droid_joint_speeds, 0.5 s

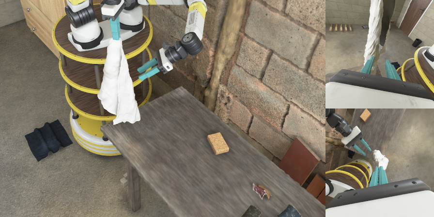R joints 1 16 2 65 -10 94 -40, 590 -224 560, 7 0 -100, 64 -77 4, 2. L joints 24 64 66 76 -9 71 -87, 606 -121 329, -37 -74 -56, -90 44 0, 40. Camera 1624 -769 1379, -55 42 -73, 58 82 3

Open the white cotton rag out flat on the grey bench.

[0.00, 0.00, 0.00, 0.00, 0.00, 0.00, 0.00, 1.00, 0.00, 0.00, 0.00, 0.00, 0.00, 0.00, 0.00, 0.64]
